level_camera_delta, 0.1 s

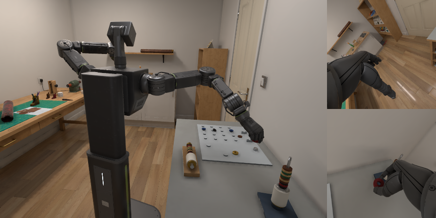R 433 397 771, 30 94 18, 49 2 -87, 14, tips 12 19 105, 12 56 106, 5 37 56, -8 35 50, -18 34 46. L -330 193 1497, 0 100 0, -38 0 -93, 81, tips 13 10 103, 18 -89 104, 3 -89 105, -11 -90 102, -24 -88 86. Base. Camera 626, 1 31 95, 100 -2 0

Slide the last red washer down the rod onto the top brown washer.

R500484425500515496486t500509498i501491498m500500500r500500500l500500500 L500500500 B500500500
